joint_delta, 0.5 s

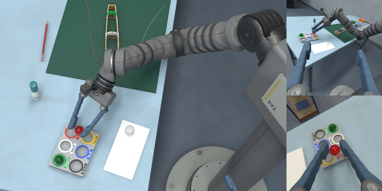R joints 12 35 2 113 75 -88 -165, 597 -325 919, 68 32 -66, 43 -90 1, 31. L joints 20 37 -10 127 -100 85 -58, 406 71 1088, 4 -97 -25, -100 -6 7, 124. Camera 807 185 2235, -31 -35 -89, -86 50 10

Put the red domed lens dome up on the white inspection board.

R418481456658495477541495
